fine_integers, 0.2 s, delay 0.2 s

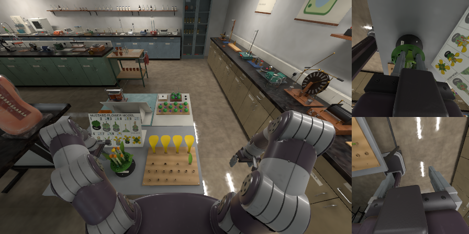R 315 -374 230, 0 0 -100, 0 -100 0, 94. L 397 467 166, -1 -15 -99, 100 1 -1, 29. Base. Camera 24 1 900, 71 0 -70, 0 -100 0
31523,-37393,22971,31411,2,-29,9400,39671,46695,16597,21408,21557,-1639,2884,0,0,0

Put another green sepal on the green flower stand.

31530,-37395,22970,31415,1,-18,9400,39714,46570,16515,21403,21561,-1613,0,1,0,-2
